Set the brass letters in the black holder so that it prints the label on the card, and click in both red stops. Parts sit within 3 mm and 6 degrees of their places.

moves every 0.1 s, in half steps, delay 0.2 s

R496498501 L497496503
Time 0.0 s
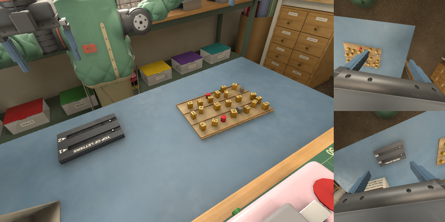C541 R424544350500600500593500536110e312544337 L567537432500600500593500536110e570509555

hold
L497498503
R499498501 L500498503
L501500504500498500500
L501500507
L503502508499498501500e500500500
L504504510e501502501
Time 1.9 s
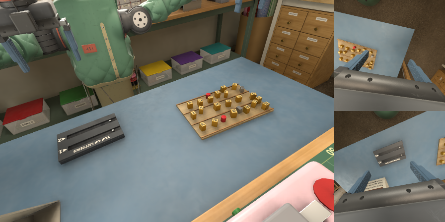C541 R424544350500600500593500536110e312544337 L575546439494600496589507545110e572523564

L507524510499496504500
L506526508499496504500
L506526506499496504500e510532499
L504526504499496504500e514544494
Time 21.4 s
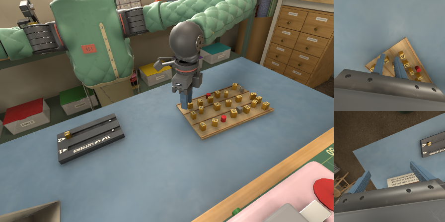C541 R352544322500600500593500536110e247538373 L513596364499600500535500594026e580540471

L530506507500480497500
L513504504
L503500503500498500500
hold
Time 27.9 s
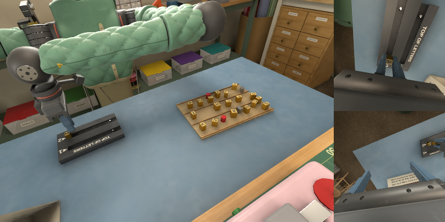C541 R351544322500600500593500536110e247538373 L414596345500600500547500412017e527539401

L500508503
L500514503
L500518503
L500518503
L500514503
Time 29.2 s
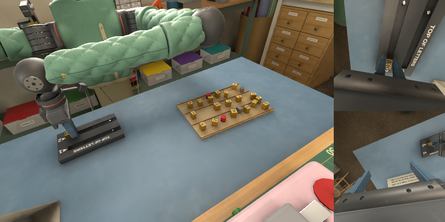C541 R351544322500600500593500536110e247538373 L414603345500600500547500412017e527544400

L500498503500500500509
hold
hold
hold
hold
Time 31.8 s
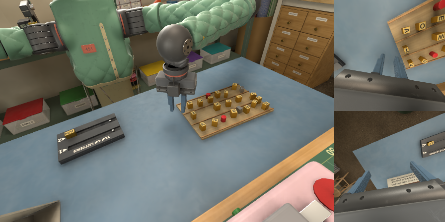C541 R351544322500600500593500536110e247538373 L508595357500600500598500482026e578544463

L626498518500464500500e523512562
L629498518499464499500e519514555
L629498518499466499500e514512548
L625498516500466500500e512510542
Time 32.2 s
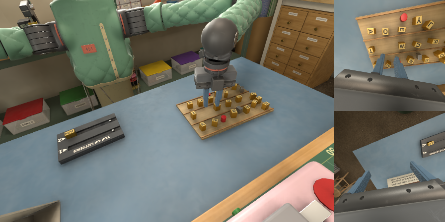C541 R351544322500600500593500536110e247538373 L536595361499600500600501509026e584546479

L623502518501466499500e509510534
L620504518500468497500
L606506515499470499500
L581508512500476500500
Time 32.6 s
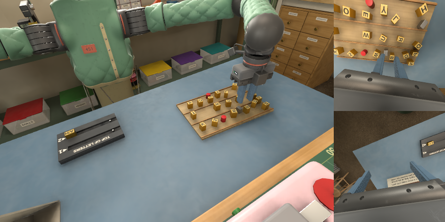C541 R352544322500600500593500536110e247538373 L563596365500600500594500534026e586548490

L552508507501486499500
L530506504500492497500
L511502503
hold
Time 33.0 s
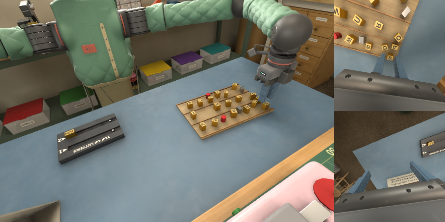C541 R352544322500600500593500536110e247538373 L577598367500600500589500546026e587550493

hold
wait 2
L497496500
hold
L497496500
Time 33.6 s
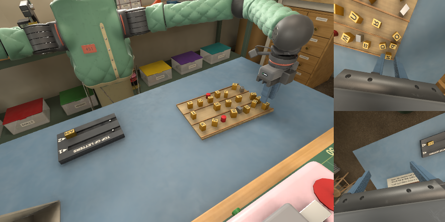C541 R352544322500600500593500536110e247538373 L577598367500600500589500546026e587550493

hold
hold
hold
L497502503
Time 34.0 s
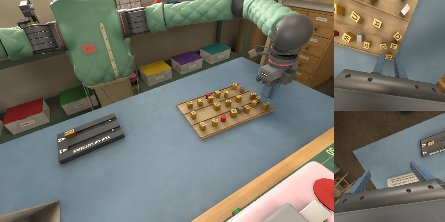C541 R352544322500600500593500536110e247538373 L577598366500600500589500546026e587550493

L499506504
L500512503
L499518501e499502490
L499522501
L499518501
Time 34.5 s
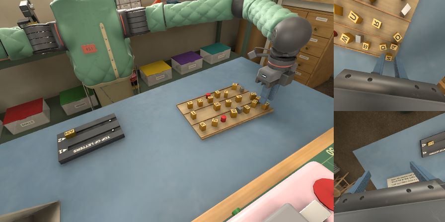C541 R352544323500600500593500536110e247538373 L576601367500600500589500546026e587551493

L499510501
L500504503500500500484
hold
hold
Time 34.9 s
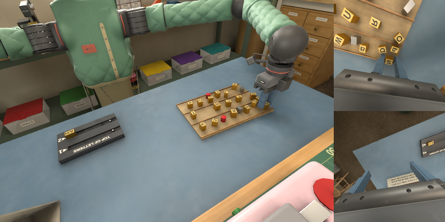C541 R352544322500600500593500536110e247538373 L576605367500600500589500546026e587552493

hold
L499494501
L499486501500500500493
L499472501
L499458501
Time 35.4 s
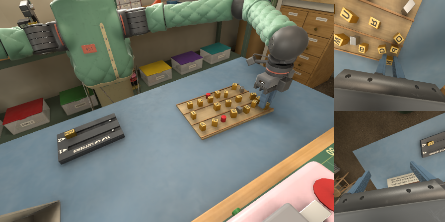C541 R352544322500600500593500536110e247538373 L577605367500600500589500546017e587552493

L494452500500502500500
L479456499500506500500
L456468496500512500500e494486475
L425480493500520500500e493486468
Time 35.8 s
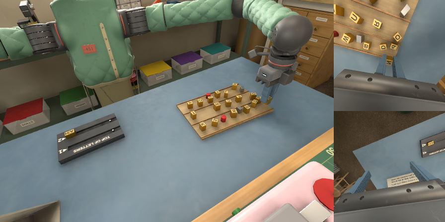C541 R352544323500600500593500536110e247538373 L576596367500600500589500545017e587549492

L397492491500528500500e491492458
L380496488500534500500e490494451
L374496488499536501500e487492445
L373496487499536501500
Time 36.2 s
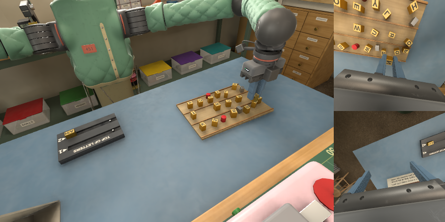C541 R352544323500600500593500536110e247538373 L557593364501600500596499528017e585547486

L370498487501536501500
L371498488501536501500e477492424
L374498488499536501500e473490422
L374496488499534501500e470492420
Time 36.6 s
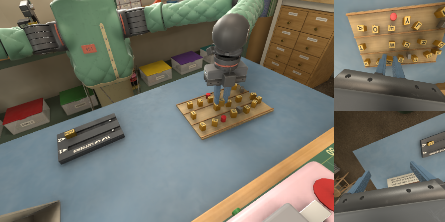C541 R352544322500600500593500536110e247538373 L529593361500600501600500501017e582544473

L374498488500534500500e466494415
L373498487500536500500e460494410
L375496487500536503500e456494411
L375496489500536503500e450498408
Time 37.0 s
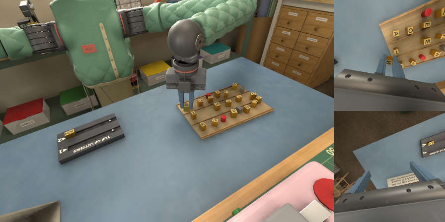C541 R351544322500600500593500536110e247538373 L500593357501600500597499474017e575542456

L375498489500536500500e444500406
L377498488500534500500e439498406
L375496487499534501500e433496408
L374496488499536501500e429498410
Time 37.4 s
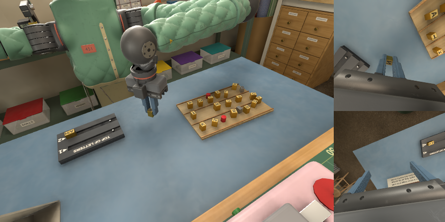C541 R351544322500600500593500536110e247538373 L472593353501600501586500448017e563540436

L375496489499536501500e425504411
L375498489499536501500e417504413
L380502488500534500500e412506416
L390504489500530500500e416508426
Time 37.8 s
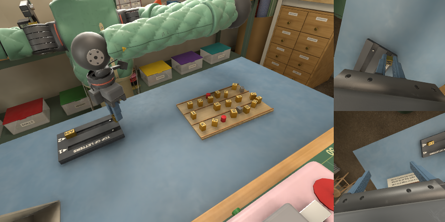C541 R351544322500600500593500536110e247538373 L444593350500600500568500427017e547538417

L404506492499528501500e426510438
L432506495499520501500e449512458
L459506499499512501500
L482504502
